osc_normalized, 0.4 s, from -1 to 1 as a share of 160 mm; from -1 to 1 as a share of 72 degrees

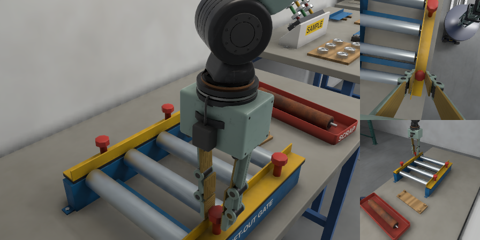R 489 624 149, 0 0 -100, -100 -4 0, 33. Base. Camera 224 1004 611, 59 -62 -51, -73 -69 -1

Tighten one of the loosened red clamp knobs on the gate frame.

[0.000, 0.000, 0.000, 0.000, 0.000, -0.291, 0.39, 0.000, 0.000, 0.000]
